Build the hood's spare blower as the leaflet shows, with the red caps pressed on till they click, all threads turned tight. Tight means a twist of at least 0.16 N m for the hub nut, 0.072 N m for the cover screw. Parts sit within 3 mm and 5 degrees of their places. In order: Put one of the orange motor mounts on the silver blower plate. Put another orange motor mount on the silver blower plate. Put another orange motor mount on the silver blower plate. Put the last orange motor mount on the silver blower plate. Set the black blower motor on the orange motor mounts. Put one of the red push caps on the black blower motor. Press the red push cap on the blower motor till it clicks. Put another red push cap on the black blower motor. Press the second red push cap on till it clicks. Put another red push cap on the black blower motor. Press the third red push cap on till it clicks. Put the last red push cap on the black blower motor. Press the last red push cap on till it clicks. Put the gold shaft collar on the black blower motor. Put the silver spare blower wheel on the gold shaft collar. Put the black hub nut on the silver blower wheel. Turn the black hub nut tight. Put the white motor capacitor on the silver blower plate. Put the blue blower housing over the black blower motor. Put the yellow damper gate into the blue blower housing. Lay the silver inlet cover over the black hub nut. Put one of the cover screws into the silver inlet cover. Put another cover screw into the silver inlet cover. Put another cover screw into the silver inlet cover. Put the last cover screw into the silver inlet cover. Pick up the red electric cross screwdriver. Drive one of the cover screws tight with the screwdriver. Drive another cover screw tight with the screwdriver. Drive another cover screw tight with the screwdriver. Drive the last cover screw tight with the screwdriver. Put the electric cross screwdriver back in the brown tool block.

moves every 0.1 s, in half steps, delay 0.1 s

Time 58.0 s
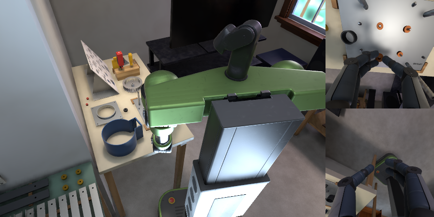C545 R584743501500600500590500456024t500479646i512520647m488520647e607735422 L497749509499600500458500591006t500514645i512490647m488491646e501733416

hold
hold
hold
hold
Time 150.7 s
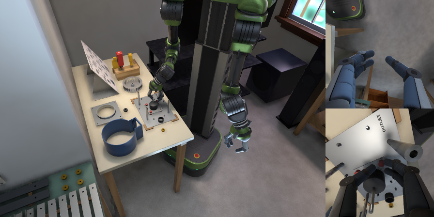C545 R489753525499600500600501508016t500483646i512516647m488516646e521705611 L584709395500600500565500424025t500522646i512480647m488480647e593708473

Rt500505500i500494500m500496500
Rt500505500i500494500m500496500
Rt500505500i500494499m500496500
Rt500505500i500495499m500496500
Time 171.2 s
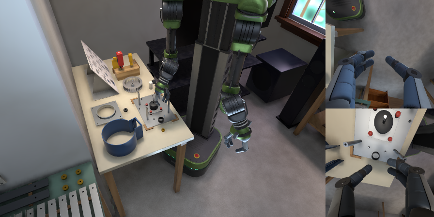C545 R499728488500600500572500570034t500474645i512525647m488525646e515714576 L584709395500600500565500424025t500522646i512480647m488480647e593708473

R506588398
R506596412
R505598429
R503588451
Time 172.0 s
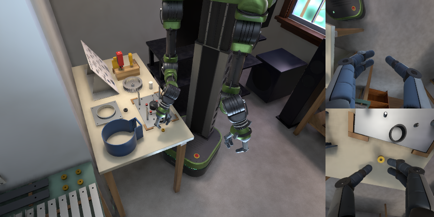C545 R501751464500600501572500570034t500474645i512525647m488525646e514714561 L584709395500600500565500424025t500522646i512480647m488480647e593708473

hold
R500504502
hold
hold
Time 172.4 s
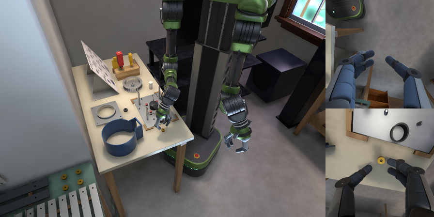C545 R501753464500600500572500570034t500474645i512525647m488525646e514714562 L584709395500600500565500424025t500522646i512480647m488480647e593708473

R501512504
R501524504
R501540504
R501550504
R501550504
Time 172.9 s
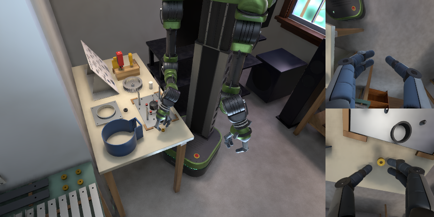C545 R501757465500600500572500570034t500474645i512525647m488525646e514714562 L584709395500600500565500424025t500522646i512480647m488480647e593708473

R501542504
R500528502
hold
hold
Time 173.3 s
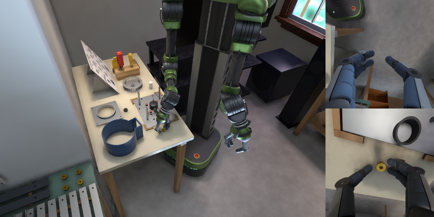C545 R501762465500600500572500570034t500474645i512525647m488525646e514714563 L584709395500600500565500424025t500522646i512480647m488480647e593708473

hold
hold
Rt500504500i500495500m500496500
hold
Rt500505500m500495500
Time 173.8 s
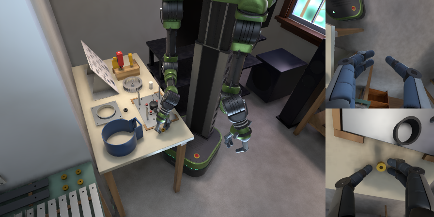C545 R501762465500600500572500570031t500475645i512524646m488523646e514714563 L584709395500600500565500424025t500522646i512480647m488480647e593708473

Rt500505500i500495500m500496500
Ri500495500m500496500
Rt500505500m500496500
Rt500505500i500495500m500496500
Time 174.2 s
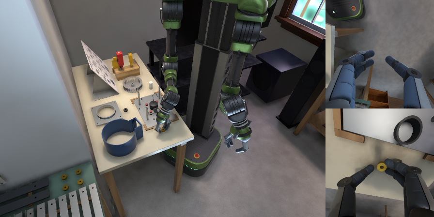C545 R501762464500600499572501570023t500479645i512519646m488519646e514714563 L584709395500600500565500424025t500522646i512480647m488480647e593708473

Rt500505500i500495500m500496500
Rt500505500i500495500m500495500
Rt500505500i500495500m500495500
Rt500505500i500495500m500495500
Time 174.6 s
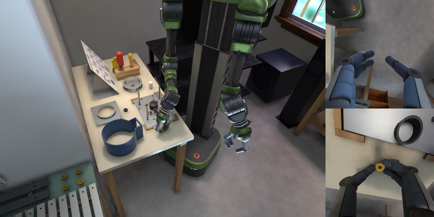C545 R501762464499600499572501570015t500482646i512514647m488514647e514714563 L584709395500600500565500424025t500522646i512480647m488480647e593708473

Rt500502499i500499499m500499499
R503510506t500506497i500497498m500498498
Rt500509496i500495497m500495497
Rt500509497
hold
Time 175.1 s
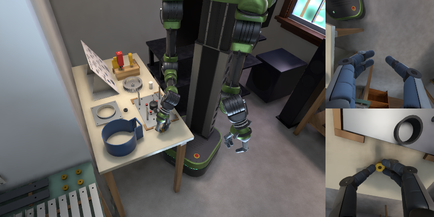C545 R501763464499600499572501570012t500483645i512512646m488513646e514714563 L584709395500600500565500424025t500522646i512480647m488480647e593708473

hold
R501494504
R501480504
R500458502
R500436498
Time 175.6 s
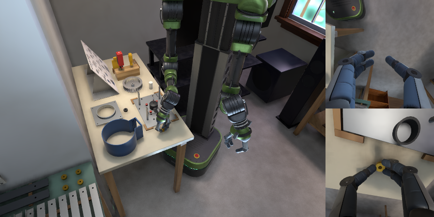C545 R501761465500600500572500570011t500484645i512512646m488513646e514714563 L584709395500600500565500424025t500522646i512480647m488480647e593708473

R499408490
R496386484
R493370477
R492364473
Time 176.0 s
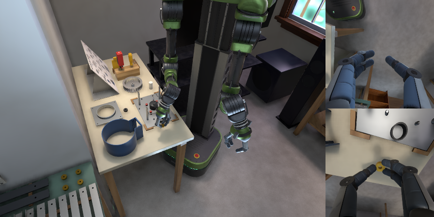C545 R501747463500600500572500570011t500484645i512513646m488513646e514714560 L584709395500600500565500424025t500522646i512480647m488480647e593708473

R492366473
R493374475
R493400481
R496430488
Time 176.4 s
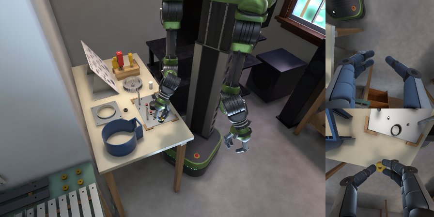C545 R500726458500600500572500570011t500484645i512513646m488513646e514712549 L584709395500600500565500424025t500522646i512480647m488480647e593708473

R497460494
hold
hold
hold
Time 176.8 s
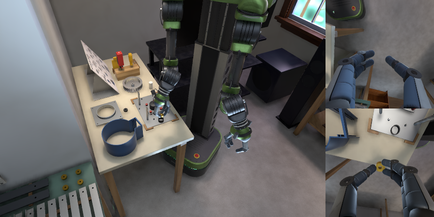C545 R499719457500600500572500570011t500484645i512513646m488513646e514710543 L584709395500600500565500424025t500522646i512480647m488480647e593708473

hold
B500500499
B498501492
B493503480
B488505464
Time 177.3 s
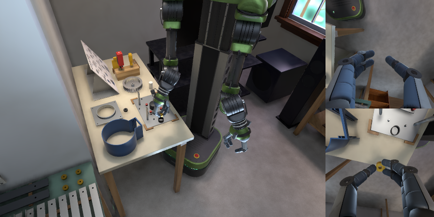C545 R498719458500600500573500569011t500484645i512513646m488513646e514710543 L582709395500600500564500423025t500522646i512480647m488480647e593708473

B484507450
B481509438
B478511430
R500502502 B476512425
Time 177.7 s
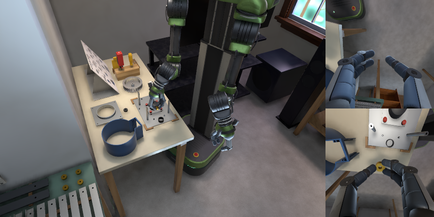C545 R491719474500600500582500557011t500484645i512513646m488513646e519710554 L565709399500600500552500414025t500522646i512480647m488480647e588708474

Ri500494498m500494498 B476512423
B477511425
B479510430
B481509438
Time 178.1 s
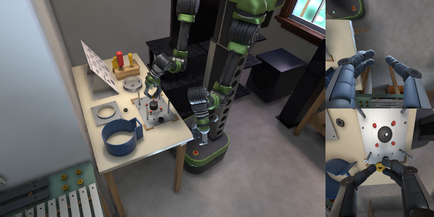C545 R486719497500600500592500538011t500484645i512513646m488513646e530710569 L542709408500600500532500405025t500522646i512480647m488480647e580708477

B484508449
B488506462
B493503477
hold
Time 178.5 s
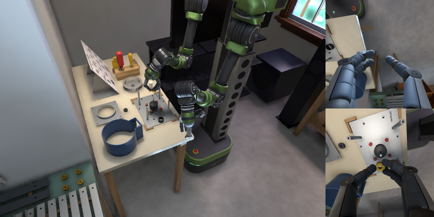C545 R485719512500600500597500525011t500484645i512513646m488513646e539710579 L528709416500600500519500402025t500522646i512480647m488480647e575708479

hold
hold
hold
hold
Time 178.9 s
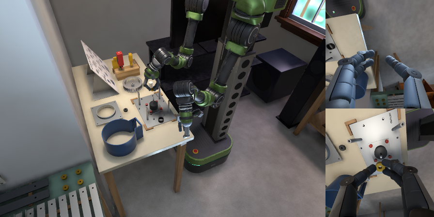C545 R484719513500600500597500525011t500484645i512513646m488513646e540710580 L527709417500600500518500402025t500522646i512480647m488480647e574708480

R504512501
R502528502
R502554500
R502572500
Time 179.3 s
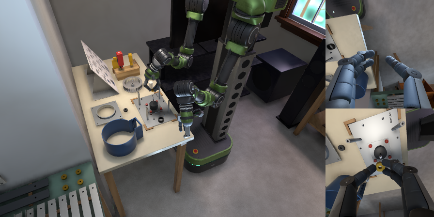C545 R485721513500600500597500525011t500484645i512513646m488513646e540710580 L527709417500600500518500402025t500522646i512480647m488480647e574708480

R502572500
R502560502
R502536502
hold
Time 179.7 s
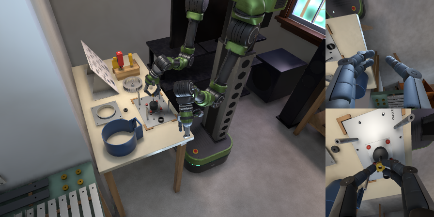C545 R485731512500600500597500525011t500484645i512513646m488513646e543711584 L527709417500600500518500402025t500522646i512480647m488480647e574708480

hold
R500504502
R500502502
hold
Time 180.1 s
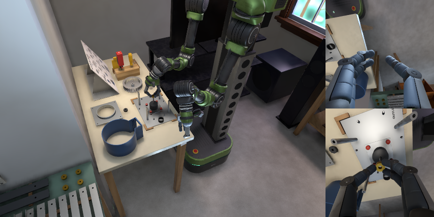C545 R485733512500600500597500525011t500484645i512513646m488513646e543712585 L527709417500600500518500402025t500522646i512480647m488480647e574708480

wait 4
R501500504
hold
hold
hold
R502506502500500498500
R504510499501500496500
hold
R502508502
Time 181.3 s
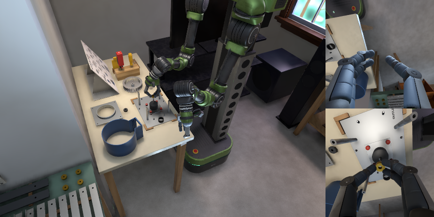C545 R485733513501600500597499525011t500484645i512513646m488513646e543712585 L527709417500600500518500402025t500522646i512480647m488480647e574708480

R500504502500500498500
hold
hold
hold
